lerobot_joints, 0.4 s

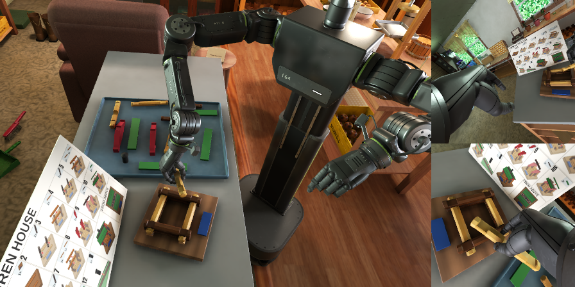R joints 91 34 -117 90 70 -54 100, 574 -137 117, -20 34 -92, 83 -44 -34, 7, tips 13 26 104, 13 53 105, 5 38 52, -8 35 47, -18 35 43. L joints 130 75 -121 124 80 -43 39, 509 220 375, 19 -21 -96, -91 32 -25, 18, tips 13 -18 104, 13 -61 105, 5 -37 62, -8 -34 56, -18 -33 50. Torso joints 847. Base. Camera 960 242 861, -57 -39 -72, -64 76 11
{"right_j1.pos": 91.3, "right_j2.pos": 33.5, "right_j3.pos": -116.9, "right_j4.pos": 89.8, "right_j5.pos": 70.4, "right_j6.pos": -53.6, "right_j7.pos": 100.5, "right_grip.pos": 9, "right_thumb_x.pos": 12.5, "right_thumb_y.pos": 25.7, "right_thumb_z.pos": 104.4, "right_index_x.pos": 13.4, "right_index_y.pos": 53.5, "right_index_z.pos": 105.3, "right_middle_x.pos": 5.4, "right_middle_y.pos": 37.8, "right_middle_z.pos": 52.3, "right_ring_x.pos": -8.1, "right_ring_y.pos": 35.2, "right_ring_z.pos": 47.2, "right_little_x.pos": -18.3, "right_little_y.pos": 35.0, "right_little_z.pos": 42.7, "left_j1.pos": 130.0, "left_j2.pos": 74.8, "left_j3.pos": -120.6, "left_j4.pos": 124.1, "left_j5.pos": 79.7, "left_j6.pos": -42.7, "left_j7.pos": 39.3, "left_grip.pos": 22, "left_thumb_x.pos": 12.6, "left_thumb_y.pos": -18.0, "left_thumb_z.pos": 104.4, "left_index_x.pos": 12.8, "left_index_y.pos": -60.7, "left_index_z.pos": 105.3, "left_middle_x.pos": 5.4, "left_middle_y.pos": -36.6, "left_middle_z.pos": 62.1, "left_ring_x.pos": -8.2, "left_ring_y.pos": -34.0, "left_ring_z.pos": 55.8, "left_little_x.pos": -17.8, "left_little_y.pos": -32.7, "left_little_z.pos": 50.0, "t1.pos": 846.9, "forward.pos": 0.0, "left.pos": 0.0, "turn_left.pos": 0.0}

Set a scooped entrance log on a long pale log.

{"right_j1.pos": 90.0, "right_j2.pos": 13.5, "right_j3.pos": -119.9, "right_j4.pos": 92.8, "right_j5.pos": 50.8, "right_j6.pos": -68.7, "right_j7.pos": 130.8, "right_grip.pos": 0, "right_thumb_x.pos": 13.4, "right_thumb_y.pos": 35.1, "right_thumb_z.pos": 102.0, "right_index_x.pos": 14.7, "right_index_y.pos": 43.2, "right_index_z.pos": 102.2, "right_middle_x.pos": 5.3, "right_middle_y.pos": 37.3, "right_middle_z.pos": 53.0, "right_ring_x.pos": -8.2, "right_ring_y.pos": 35.3, "right_ring_z.pos": 47.0, "right_little_x.pos": -18.0, "right_little_y.pos": 35.0, "right_little_z.pos": 42.6, "left_j1.pos": 130.0, "left_j2.pos": 74.5, "left_j3.pos": -120.5, "left_j4.pos": 124.0, "left_j5.pos": 79.7, "left_j6.pos": -42.8, "left_j7.pos": 39.6, "left_grip.pos": 22, "left_thumb_x.pos": 12.8, "left_thumb_y.pos": -18.5, "left_thumb_z.pos": 104.3, "left_index_x.pos": 12.1, "left_index_y.pos": -60.8, "left_index_z.pos": 105.4, "left_middle_x.pos": 5.3, "left_middle_y.pos": -36.6, "left_middle_z.pos": 61.7, "left_ring_x.pos": -8.2, "left_ring_y.pos": -34.1, "left_ring_z.pos": 55.9, "left_little_x.pos": -18.1, "left_little_y.pos": -32.7, "left_little_z.pos": 50.4, "t1.pos": 846.3, "forward.pos": 0.0, "left.pos": -0.1, "turn_left.pos": 0.0}
